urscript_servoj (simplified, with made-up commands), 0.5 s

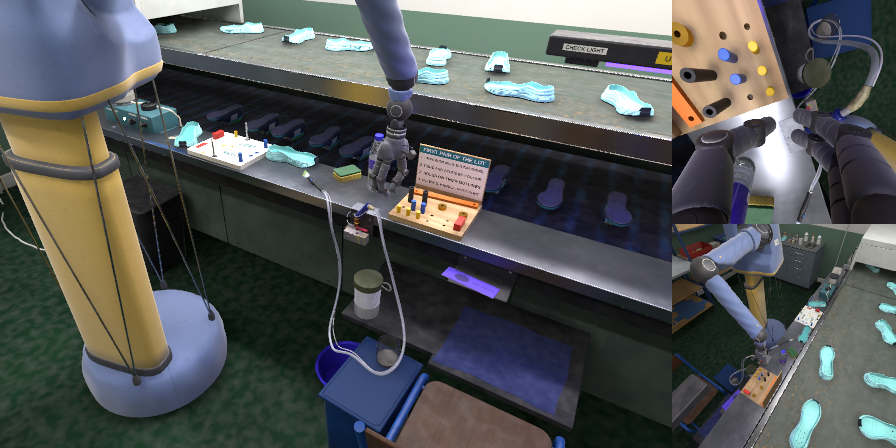R joints 58 98 -107 93 -45 3 -59, 279 -865 850, -7 4 -100, -80 59 8, 20, tips 0 -22 177, 15 21 178, -15 21 178. Torso joints 913. Base. Camera -1010 -1080 1562, 80 24 -55, 30 -95 1
servoj([1.0170, 1.7114, -1.8704, 1.6262, -0.7887, 0.0584, -1.0229])
rq_move(221)
set_thumb([0.000, -0.022, 0.177])
set_index([0.015, 0.021, 0.178])
set_middle([-0.015, 0.021, 0.178])
set_torso([0.913])
set_base([0.000, 0.000, 0.0000])

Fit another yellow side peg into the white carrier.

servoj([1.0331, 1.6747, -1.9251, 1.5215, -0.7496, 0.1057, -1.0898])
rq_move(222)
set_thumb([0.000, -0.023, 0.177])
set_middle([-0.015, 0.020, 0.178])
